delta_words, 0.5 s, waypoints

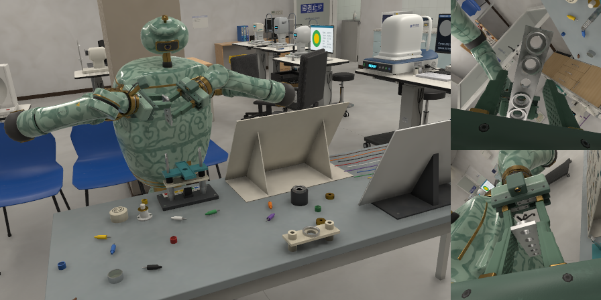R -206 259 1186, 59 18 78, 62 52 -59, 29. L -196 295 1229, -75 35 -57, 66 50 -56, 47. Base. Camera 603, -2 34 94, 100 7 0

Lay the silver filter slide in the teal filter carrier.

R right 0 close 10 L right 0 tipaway 0 close 28 B500500500
